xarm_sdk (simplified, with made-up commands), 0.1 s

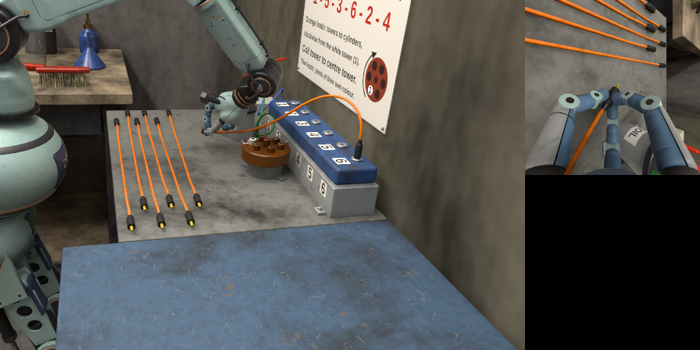R 483 99 56, -40 57 -72, 50 79 35, 9, tips 0 -15 146, 6 4 142, -13 8 146. Base. Camera 192 -1217 552, 30 86 -42, 95 -29 8
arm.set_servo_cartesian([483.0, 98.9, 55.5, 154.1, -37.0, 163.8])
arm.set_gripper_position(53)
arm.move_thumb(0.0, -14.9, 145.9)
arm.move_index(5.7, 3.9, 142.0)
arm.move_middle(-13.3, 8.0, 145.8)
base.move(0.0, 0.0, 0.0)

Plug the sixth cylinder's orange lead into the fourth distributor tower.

arm.set_servo_cartesian([483.1, 98.9, 59.4, 154.1, -36.5, 163.7])
arm.set_gripper_position(0)
arm.move_thumb(0.0, -6.0, 141.9)
arm.move_index(3.7, 1.9, 141.0)
arm.move_middle(-5.3, -4.0, 139.8)
base.move(-0.1, 0.0, 0.0)
